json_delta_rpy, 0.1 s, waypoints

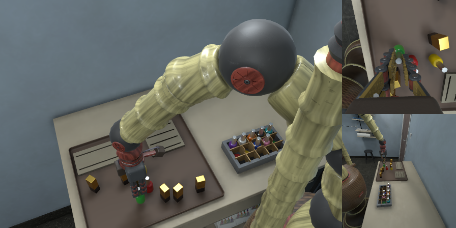R 238 470 110, 0 1 -100, 93 36 1, 12. Base. Camera -234 344 1011, 65 2 -76, -1 -100 -3

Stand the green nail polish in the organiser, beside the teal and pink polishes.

{"arm": {"position": {"x": 17.5, "y": -38.5, "z": 81.3}, "rotation": {"roll": -0.1, "pitch": 0.0, "yaw": 0.0}, "grip": 0.06}, "base": {"forward": -0.4, "left": 0.6, "turn_left": 0.0}}
